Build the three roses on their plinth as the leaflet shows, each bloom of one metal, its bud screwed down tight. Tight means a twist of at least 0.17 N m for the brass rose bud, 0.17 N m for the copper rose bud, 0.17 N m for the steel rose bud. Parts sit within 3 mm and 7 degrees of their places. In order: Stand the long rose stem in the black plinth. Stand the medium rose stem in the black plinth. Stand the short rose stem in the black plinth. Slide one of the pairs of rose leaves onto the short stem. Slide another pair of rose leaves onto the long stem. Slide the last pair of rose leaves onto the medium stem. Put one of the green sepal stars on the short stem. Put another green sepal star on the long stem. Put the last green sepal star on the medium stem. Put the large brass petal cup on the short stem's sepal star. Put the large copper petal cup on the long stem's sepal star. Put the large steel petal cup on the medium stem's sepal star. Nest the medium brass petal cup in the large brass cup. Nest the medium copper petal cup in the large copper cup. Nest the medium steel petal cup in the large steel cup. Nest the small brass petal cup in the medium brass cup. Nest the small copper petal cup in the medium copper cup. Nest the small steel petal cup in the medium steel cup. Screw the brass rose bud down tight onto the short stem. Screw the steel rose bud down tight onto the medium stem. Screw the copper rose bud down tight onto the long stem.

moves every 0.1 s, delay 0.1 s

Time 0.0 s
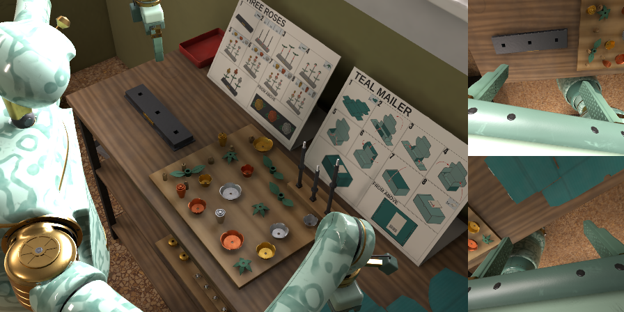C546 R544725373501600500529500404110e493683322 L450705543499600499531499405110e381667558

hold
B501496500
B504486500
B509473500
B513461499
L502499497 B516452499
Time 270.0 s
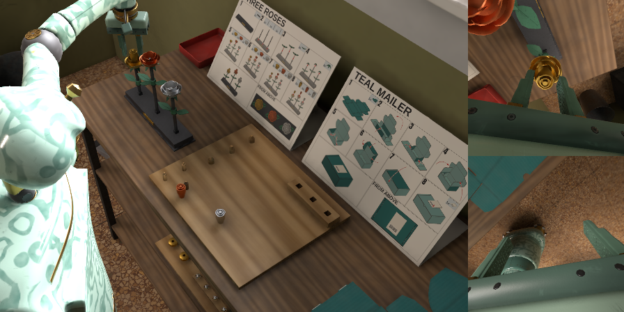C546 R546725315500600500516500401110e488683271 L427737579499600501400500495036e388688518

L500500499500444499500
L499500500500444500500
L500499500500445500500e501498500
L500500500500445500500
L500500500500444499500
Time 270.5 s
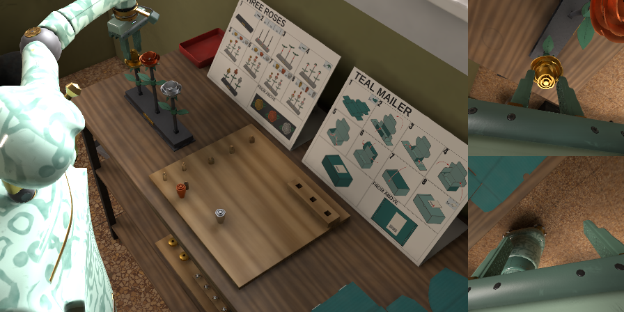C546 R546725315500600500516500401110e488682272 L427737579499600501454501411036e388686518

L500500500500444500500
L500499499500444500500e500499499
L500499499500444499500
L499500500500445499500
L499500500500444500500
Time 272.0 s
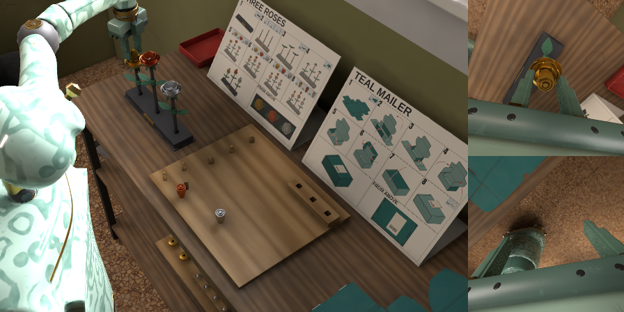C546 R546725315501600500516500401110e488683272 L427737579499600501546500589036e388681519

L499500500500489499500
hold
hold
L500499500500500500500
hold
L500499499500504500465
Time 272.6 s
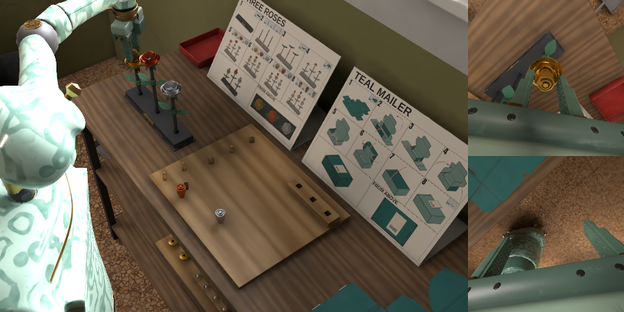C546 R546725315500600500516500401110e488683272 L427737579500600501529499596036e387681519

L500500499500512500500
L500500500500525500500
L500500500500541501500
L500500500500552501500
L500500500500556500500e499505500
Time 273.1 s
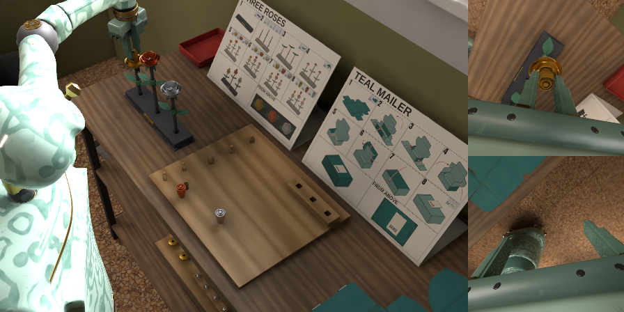C546 R546725315501600500516500401110e488683272 L427737579500600501561499579023e388681519

L499500500500556500500
L499500500500556501500
L500500500501556501500
L499500500500556501500e500504500
L499500500500555501500
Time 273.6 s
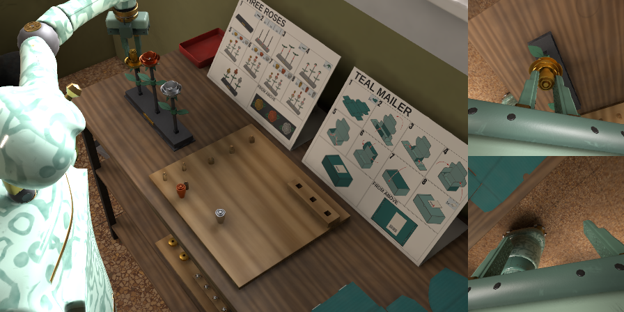C546 R546725315501600500516500401110e488683271 L428737579500600501599500486023e387683519

L499500500500555501500
Re499500500 L499499500500556501500e501504500
L499499500500556501500
L500499500501556500500
L499499500501556500500
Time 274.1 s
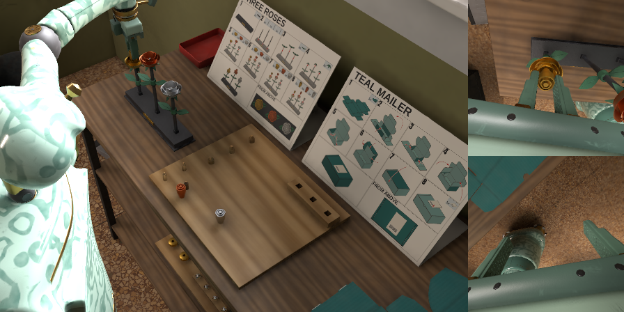C546 R546725315501600500516500401110e488683272 L427737579500600500538500408023e388685519

L499499500501556501500e501506499
L500499500501556501500
L500499500501556500500
L500499500500556500500
L500499500500556500500
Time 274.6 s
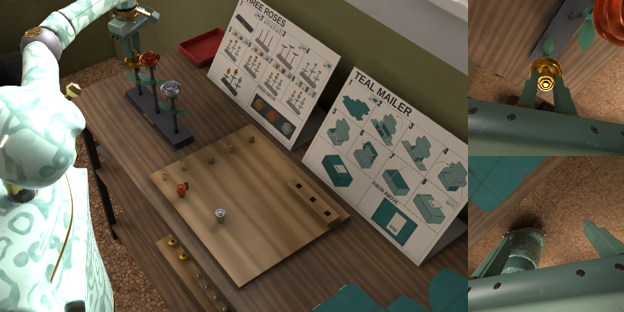C546 R546725316500600500516500401110e488683272 L427737579500600500439500421023e388687518

L500499500501556501500e501504500
L499499500501556500500
L499499500500556500500
L499499500500556500500e502506500
L499499500500555501500
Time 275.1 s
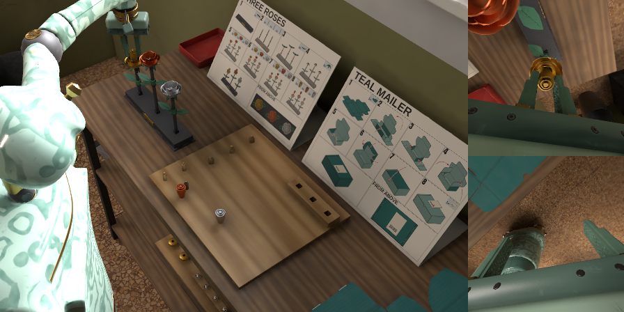C546 R546725315501600500516500401110e488683272 L427737579500600501401500514023e388688518

L499499500500543501500
L499499499500521501500
hold
hold
L499499500500500500500
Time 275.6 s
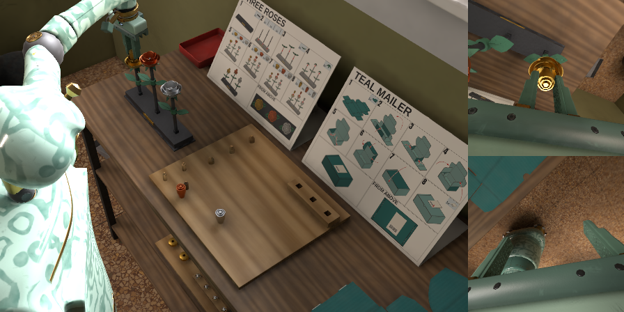C546 R546725315500600500516500401110e488683272 L428737579500600500426500567023e389689518

hold
hold
hold
L500499500501492500512
L500499500500482500500
L499499500500466500500
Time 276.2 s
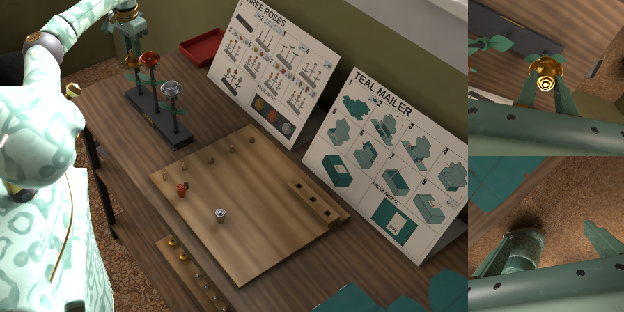C546 R546725315500600500516500401110e488683272 L427737579500600501423500564035e388689518

L500499500500452500500e500498500
L500500500500446500500
L500500500500444500500
L499500499500444500500
L500499499500444499500e499499500
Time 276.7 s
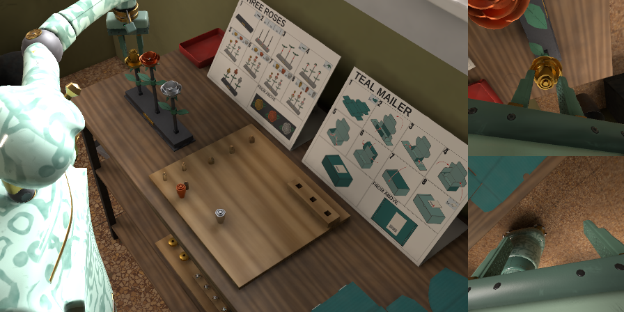C546 R546725315500600500516500401110e488683272 L427737579499600501401500484035e388687519

L500499500500445499500
L500500500500445500500
L500500500500445500500
L500500500500444499500e500499500
L500500499500444499500
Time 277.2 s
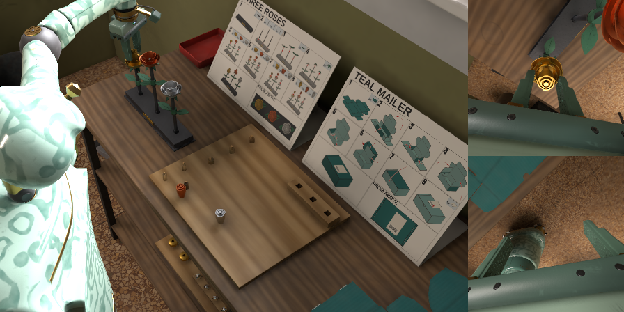C546 R546725315500600500516500401110e488683272 L427737579500600501464501407035e388685519

L499499499500444499500
L499499500499444500500
L500500500499444500500e502498500
Re500496500 L500500500500444500500
L500500500500445499500
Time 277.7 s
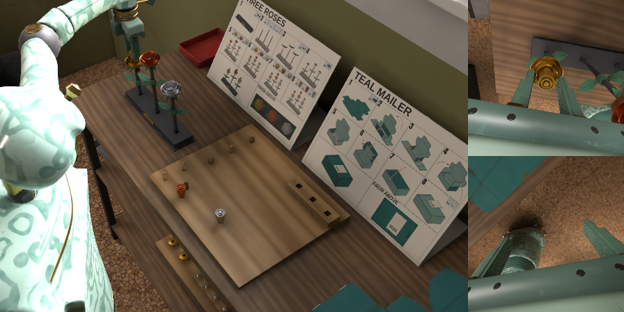C546 R546725315501600500516500401110e488683272 L427737579500600500563500422035e388684519

L499499500500445499500e498498500
L499500500500444500500
L500500500500444500500
L500500499500444499500
L499499499500445499500e499499501
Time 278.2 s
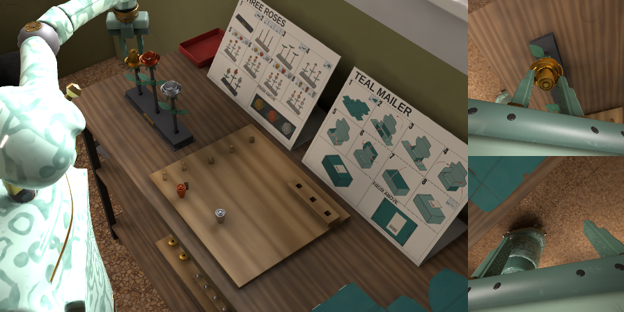C546 R546725315500600500516500401110e488682271 L427737579500600501599500515035e388682519

L500499500500444499500
L501500500500444500500
L500500500500448500500
L499499500500468499500
L499500500500488499500e499504501
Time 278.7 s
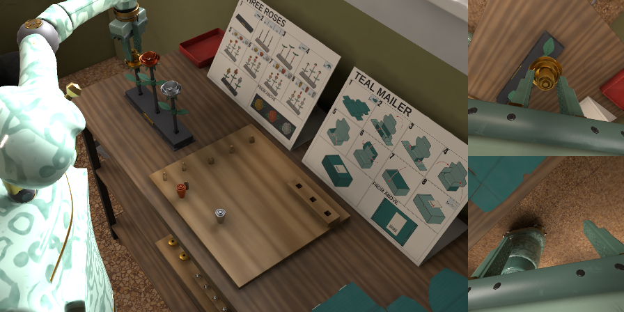C546 R546725315500600500516500401110e488682271 L428737579499600501539500592035e388681519

L500500500500498500500
hold
hold
L499499499500508500465
L498499499500518500500
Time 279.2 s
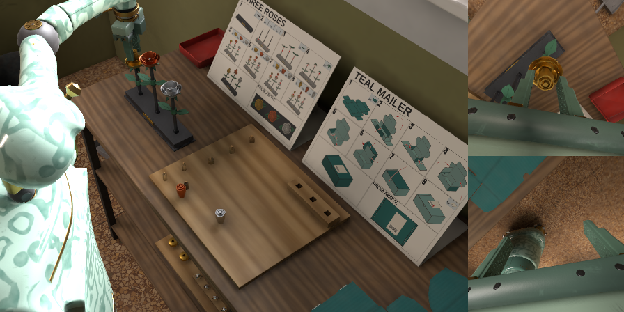C546 R546725315500600500516500401110e488682271 L428737579500600501529499596035e388682519

L499500500500534500500
L499500500500548500500
L500500500501555501500
L500500500501556501500e499503500
L499499500500556501500
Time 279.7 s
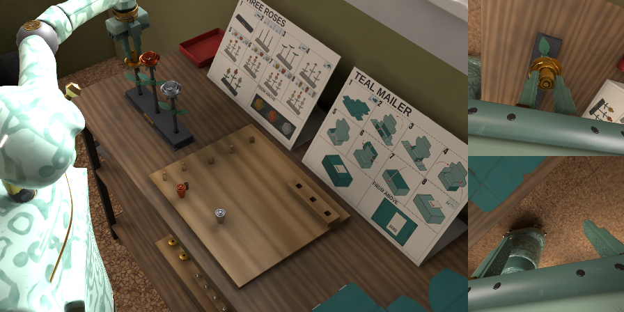C546 R546725315501600500516500401110e488682271 L427737579500600501583499556023e387682518

L499499500500556500500
L499499500500556500500e500504501
L500499500500556501500
L500499500501556501500
Re499500500 L500499500501556501500e500504500
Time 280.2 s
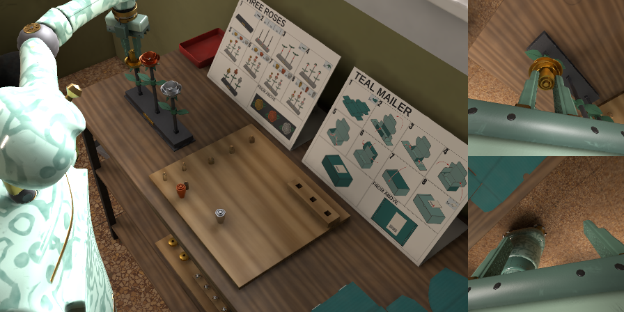C546 R546725315501600500516500401110e488682271 L427737579501600500590500457023e387684518

L499499500501555500500
L499499500500556501500
L499499500501556501500
L500499500501556501500e502505500
L500499500501556500500
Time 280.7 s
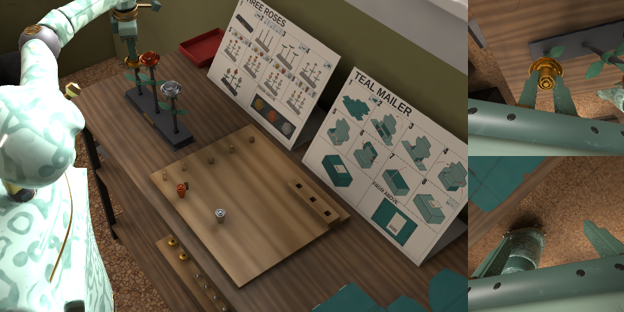C546 R546725315500600500516500401110e488682272 L427738579500600500507500400023e388685518

L500499500500556500500
L499499500500556500500
L499499500501555500500e500504500
L499499500501555500500
L499499500501556501500
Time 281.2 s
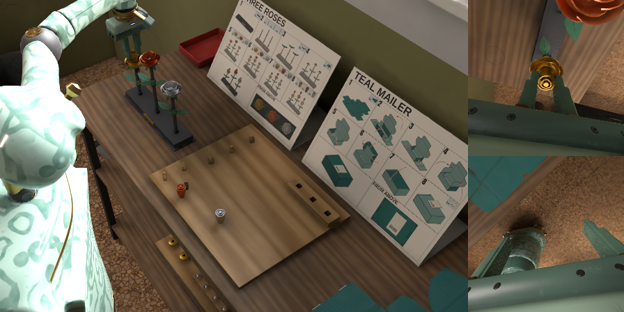C546 R546725315500600500516500401110e488682271 L427738579500600500418500443023e388687518

L499499500501556501500e501505500
L499499500500557501500
L499499500500556501500
L499499499500552500500e501504500
L499499499500532500500
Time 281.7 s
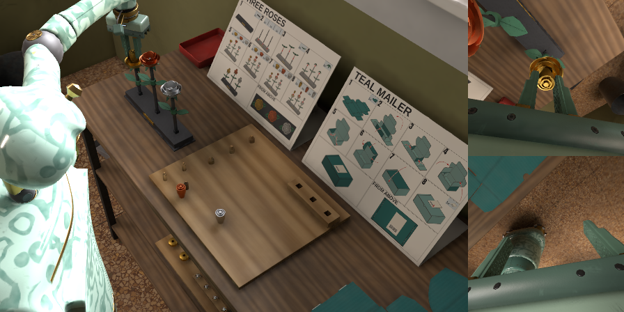C546 R546725315501600500516500401110e488682271 L427738579500600500410500543023e388689518

L500499500500512500500
hold
hold
L499499500500492500512
L499499499500482500500
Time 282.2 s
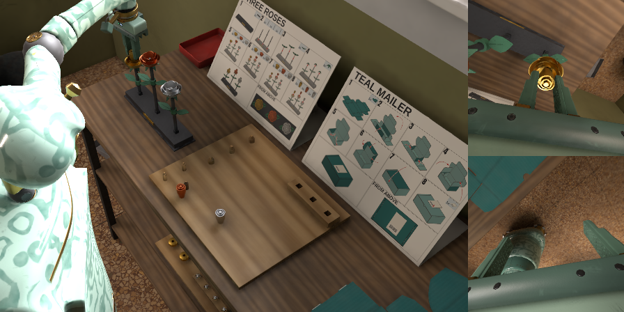C546 R546725315500600500516500401110e488682272 L427738579500600500426500567023e389690518

L500499499500466500500
L500499500500451500500
L500500500500445500500e500498500
L499500500500444500500
L499500500500444500500
